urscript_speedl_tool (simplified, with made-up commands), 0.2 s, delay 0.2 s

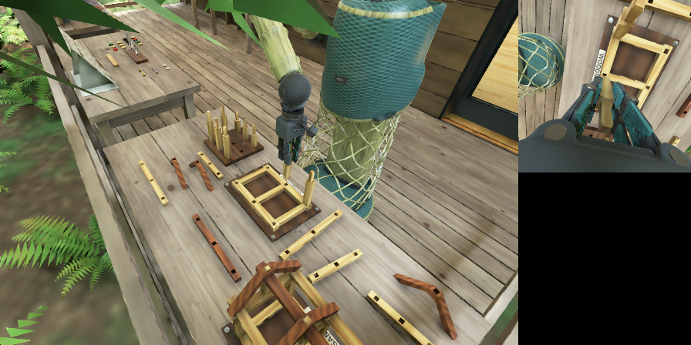R 94 577 685, 0 100 0, -82 0 -58, 19. Base. Camera 743, 0 69 72, 100 0 0

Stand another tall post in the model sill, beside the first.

speedl(in_tool([0.000, 0.000, 0.000, 0.00, 0.00, 0.00]), a=5)
rq_move(231)
set_base([0.000, 0.000, 0.00])
